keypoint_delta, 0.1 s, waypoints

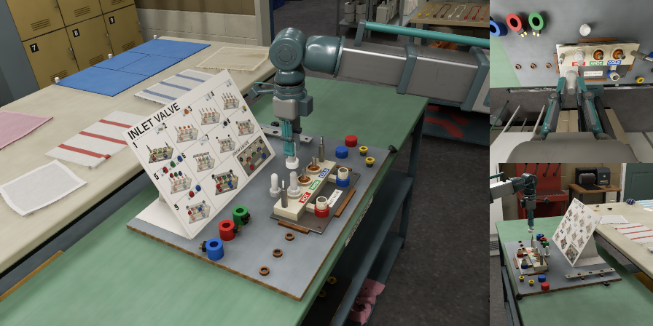R 63 500 830, 0 100 0, 53 0 85, 17. Camera 709, -5 54 84, 100 9 0

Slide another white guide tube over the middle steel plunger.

R525512555504500506497500495
